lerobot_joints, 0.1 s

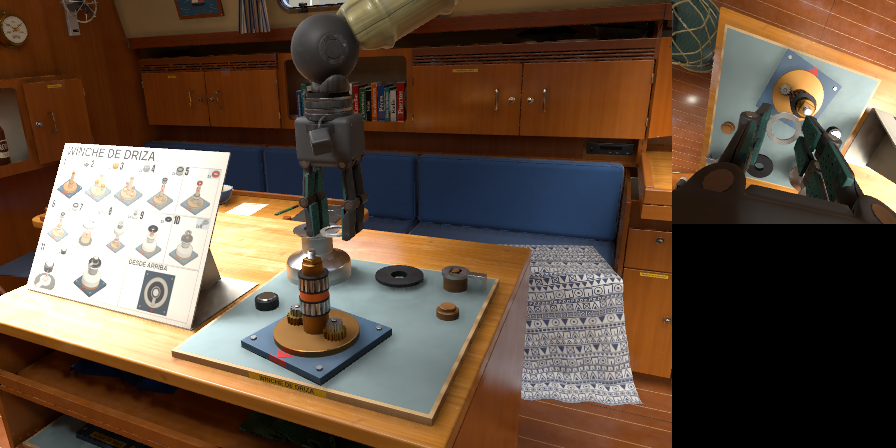R joints 126 23 43 90 -53 -64 -49, 813 -105 196, -1 0 -100, 100 7 -1, 41. Torso joints 667. Base. Camera 446 522 435, 48 -82 -32, -87 -49 -5
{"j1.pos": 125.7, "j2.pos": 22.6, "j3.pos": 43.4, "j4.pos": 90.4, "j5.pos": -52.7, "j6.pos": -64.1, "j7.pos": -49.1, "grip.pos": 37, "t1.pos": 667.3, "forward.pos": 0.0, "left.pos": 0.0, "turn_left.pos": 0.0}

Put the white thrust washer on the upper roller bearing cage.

{"j1.pos": 124.1, "j2.pos": 20.3, "j3.pos": 44.3, "j4.pos": 87.0, "j5.pos": -52.2, "j6.pos": -64.4, "j7.pos": -49.4, "grip.pos": 33, "t1.pos": 666.8, "forward.pos": 0.0, "left.pos": 0.0, "turn_left.pos": 0.0}
